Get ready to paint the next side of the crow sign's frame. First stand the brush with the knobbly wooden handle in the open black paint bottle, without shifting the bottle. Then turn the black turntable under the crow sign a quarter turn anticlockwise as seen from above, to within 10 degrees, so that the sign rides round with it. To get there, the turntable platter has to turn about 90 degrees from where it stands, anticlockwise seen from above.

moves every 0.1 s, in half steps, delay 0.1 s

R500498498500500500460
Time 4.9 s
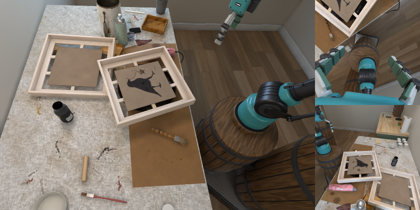C560 R576607391500600500564500577116

R492508490500498500460
R479522477500496500460
R467536465500496498500
R459544457498494498460
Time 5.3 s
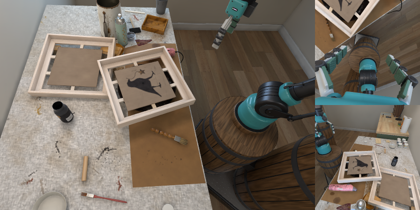C560 R573610388500600500563499578102

R448554448498492500460
R440564440498490500460
R434572434496490498462
R432574430496490498500
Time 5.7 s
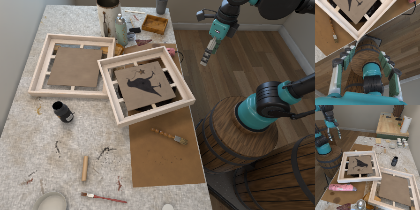C560 R561623376502600500558499582064

R430574428496490498500
R430574428496488498500
R430576428496488498500
R430576428496490500500
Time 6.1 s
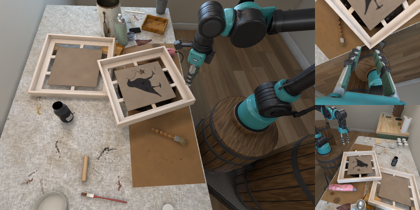C560 R546640361505600499551499586038

R430574430496490500500
R432574430498490498500
R432576432498490498500
R434576434496490498500
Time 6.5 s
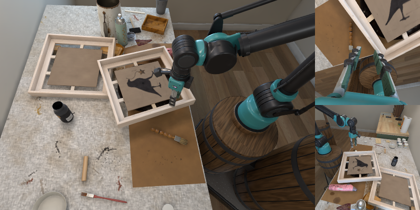C560 R531657345507600499544498590038

R440574442496490500500
R450574450496492500500
R463568461498494500500
R471560471498496500500
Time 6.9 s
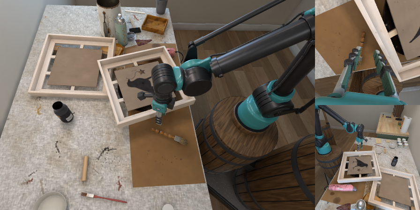C560 R519674333508600497538499593038

R481550481
R492542490498498500500
R498526498
R500508500
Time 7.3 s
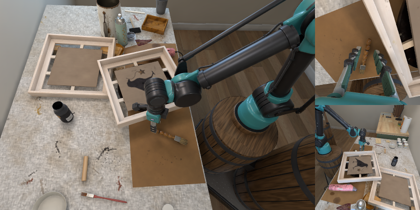C560 R515685329508600497536500593038

hold
hold
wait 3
R504496502
hold
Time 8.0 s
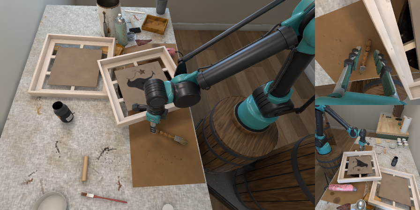C560 R515686329508600497536500593038

hold
R502500500
R502516500
R502534500
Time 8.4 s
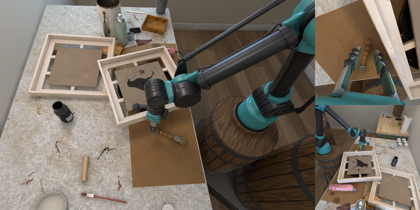C560 R515686329508600497536500593038

R502544502
R500544502
R500534502
R502520500500500500470
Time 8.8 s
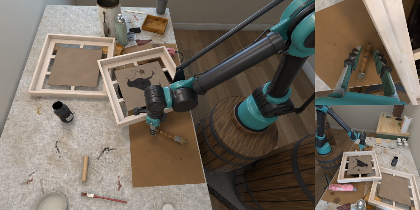C560 R515696330508600497536500593038

R504508500
R502502500
hold
hold
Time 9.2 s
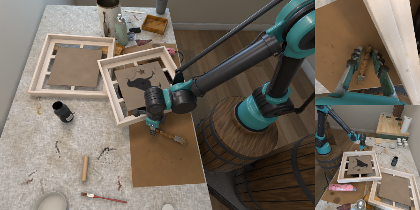C560 R515698330508600497536500593024

hold
hold
hold
hold
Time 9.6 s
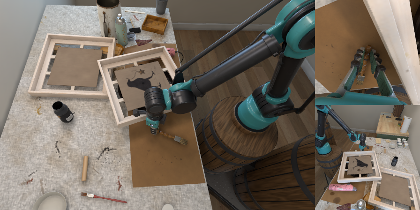C560 R515698330508600497536500593016

R502482500
R502464500
R502444500
R500428502500502502500
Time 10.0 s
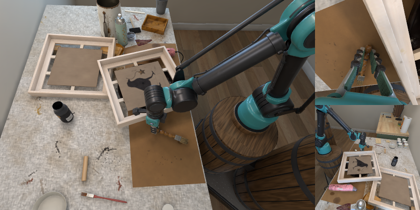C560 R515693330508600497536500593016

R490412502502502506500
R478402505504500510500
R462402505506500514500
R446406508511502522500
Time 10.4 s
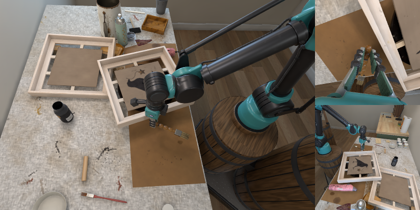C560 R512674330504600499537500593016

R428412510513502530500
R414416513515502534500
R406420513517502537500
R402422513517502539500
